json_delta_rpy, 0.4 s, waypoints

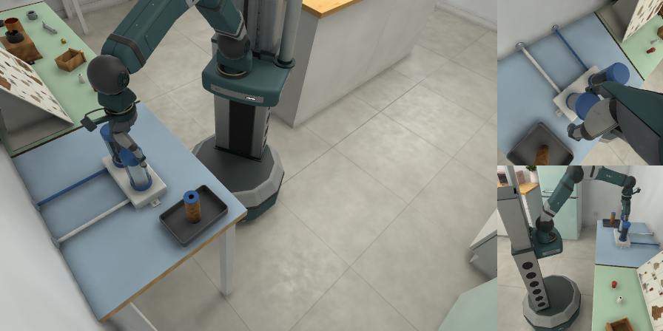R 638 -37 955, 23 56 -80, -30 -74 -60, 90, tips 15 28 124, 24 130 111, 4 136 116. Base. Camera 1016 343 1566, -60 -15 -78, -32 95 6

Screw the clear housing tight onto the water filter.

{"arm": {"position": {"x": -24.8, "y": -1.2, "z": -0.1}, "rotation": {"roll": 0.0, "pitch": 0.0, "yaw": 48.8}, "thumb": {"thumb_x": 0.0, "thumb_y": -0.9, "thumb_z": -0.1}, "index": {"index_x": 0.3, "index_y": 1.5, "index_z": -1.0}, "middle": {"middle_x": 0.0, "middle_y": -0.1, "middle_z": 0.1}}, "base": {"forward": 0.3, "left": 0.0, "turn_left": 0.0}}
